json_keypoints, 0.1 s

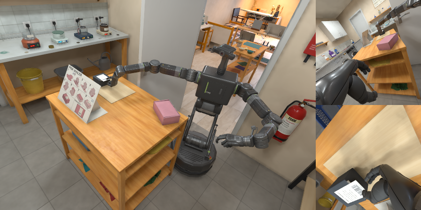R 256 -924 932, -10 -94 -32, 3 31 -95, 24, tips 15 27 125, 24 66 125, 7 66 125, -10 40 66, -21 39 60. L 559 144 963, -13 -36 -93, -13 93 -34, 59, tips 16 -10 124, 23 -84 125, 6 -84 125, -10 -40 66, -21 -39 60. Base. Camera 1462 -45 1807, -76 -24 -60, -37 92 11
{"right": {"points": [267.1, -811.1, 969.4, 255.0, -931.3, 952.4, 256.2, -917.5, 910.7], "thumb": [14.8, 27.0, 124.8], "index": [23.9, 66.0, 125.4], "middle": [6.5, 65.9, 125.4], "ring": [-9.6, 40.2, 66.5], "little": [-20.7, 38.8, 59.7]}, "left": {"points": [574.7, 186.7, 1074.0, 554.1, 180.8, 949.4, 564.7, 107.0, 976.4], "thumb": [15.8, -9.8, 123.8], "index": [23.3, -84.1, 125.3], "middle": [6.1, -84.0, 125.1], "ring": [-9.8, -40.1, 66.1], "little": [-21.4, -39.3, 59.6]}, "base": [0.0, 0.0, 0.000]}

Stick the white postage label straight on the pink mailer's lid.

{"right": {"points": [262.7, -826.9, 969.1, 250.5, -947.1, 951.8, 251.8, -933.4, 910.6], "thumb": [14.8, 27.2, 124.8], "index": [23.9, 66.2, 125.4], "middle": [6.5, 66.1, 125.5], "ring": [-9.7, 39.5, 66.0], "little": [-21.2, 38.8, 59.7]}, "left": {"points": [575.1, 186.8, 1073.8, 554.4, 181.0, 949.2, 565.0, 107.0, 976.3], "thumb": [15.6, -9.5, 123.8], "index": [23.7, -83.5, 125.3], "middle": [6.1, -84.2, 125.1], "ring": [-9.9, -40.1, 66.2], "little": [-20.9, -39.2, 59.0]}}
